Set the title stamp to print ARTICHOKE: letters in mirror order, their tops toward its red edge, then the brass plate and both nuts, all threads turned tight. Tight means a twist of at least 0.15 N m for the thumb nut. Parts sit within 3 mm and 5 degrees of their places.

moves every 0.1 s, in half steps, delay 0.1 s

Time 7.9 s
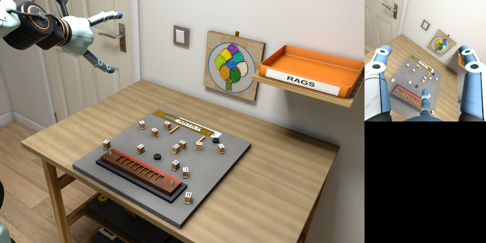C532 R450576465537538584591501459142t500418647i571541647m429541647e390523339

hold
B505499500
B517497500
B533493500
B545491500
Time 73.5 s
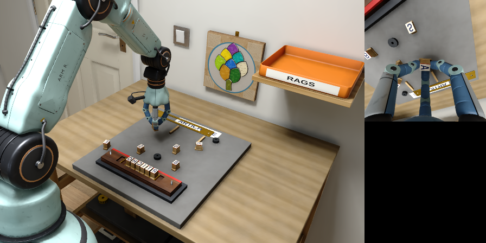C532 R485661491500600501519499598014t500481646i515510646m493504643e447540440

R512498390498558500500t500507497i493490496m502499499
R514500392500556500500t500508497i493490495m503498499
R512500392500556500500m503498498
R512500390498558500500t500509496i492489494
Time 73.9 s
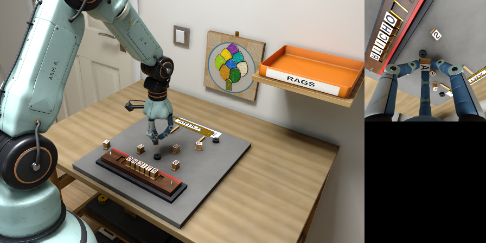C532 R488661471500600501554499584014t500481646i515509646m494504643e446533429

R512502394498558500500
R514502396498556500500i492490495m502499499
R511504407498548500500
R509506427498538500500
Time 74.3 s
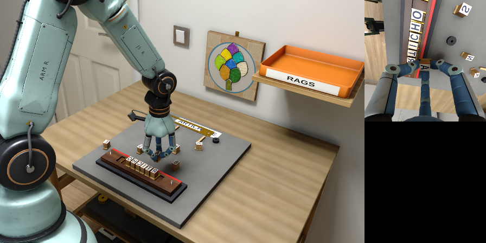C532 R490661446500600501585500552013t500481646i515509646m494504643e445529420

R507516449498528500500
R503530472500516500500
R501534488
R502526498498502500500
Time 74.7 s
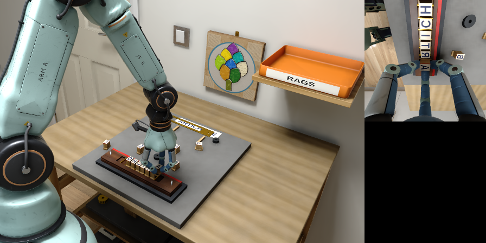C532 R491667441500600501590500543013t500481646i515509646m494504643e449530420

R500516500
hold
Ri493489495m501499500
hold
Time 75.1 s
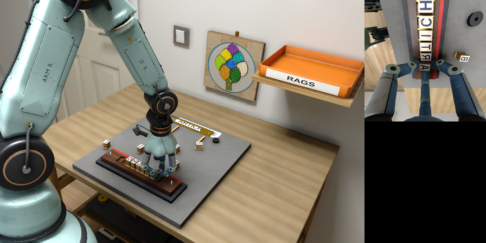C532 R491668441500600500590500543014t500481646i515509646m493504643e450531421

hold
R504502502502494502500
R506506501504490504500
R504508502504492502500
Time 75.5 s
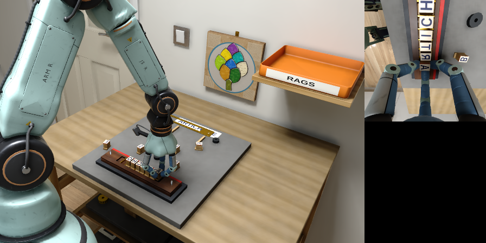C532 R492669441498600502588501547014t500481646i515509646m494504643e451531421

R502508500
R500508500
R500508500
R500506500
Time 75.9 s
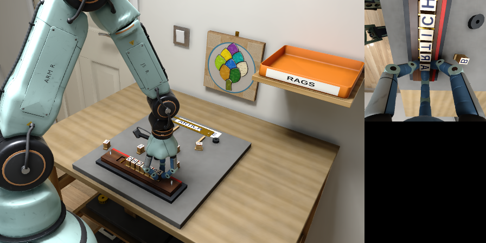C532 R492671441499600502588500547014t500481646i515509646m493504644e453532422

R500504500
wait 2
Rt500506497i494493496
R500500500t500502499i498497499m501500500
Rt500499500i501500500m499501500
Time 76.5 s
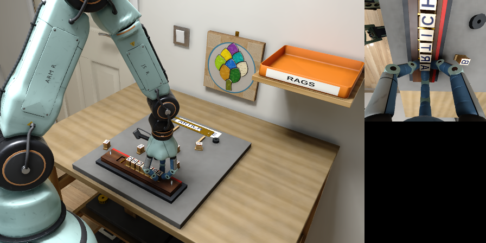C532 R492671441499600502588500547014t500481646i515509646m493504644e453532422

Rt500497500i503501500m497502500
Rt500495500i504502500m495503500
Rt500492500i507503500m488507502
Rt500495500i505503500m488507502
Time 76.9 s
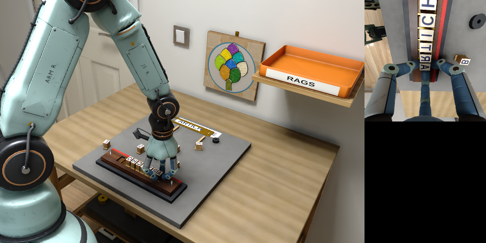C532 R492671441499600502588500547024t500475646i519511646m489507644e453532422

Rt500499500m490506502
R500498500m494503501
R500490500m497502501
R500482500m498501501
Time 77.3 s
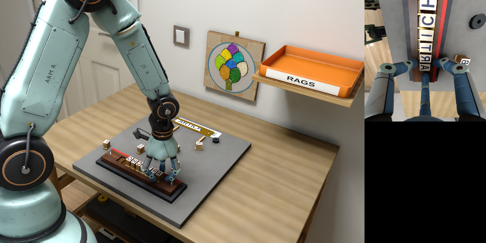C532 R492670441499600502588500547035t500474646i523513647m479512646e452532421

R500474500
R502470502498498500500
R509478513498492500500
R517490527500486500500
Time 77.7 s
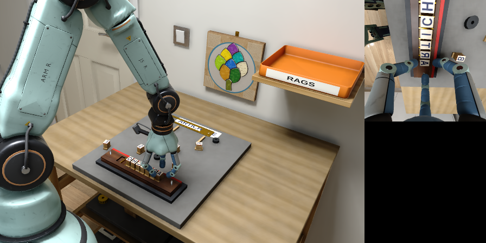C532 R493665442499600502587500550036t500474646i523513647m478513647e449530420

R528498546500476500500
R540500563500464500500
R549500576500456500500
R554500585500452498500
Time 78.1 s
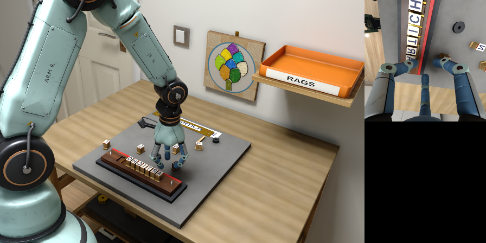C532 R501665455498600501572501569036t500474646i523513647m478513647e454534425

R557500589500450498500
R557502589500450498500
R556512587500450498500
R554522585502452498500
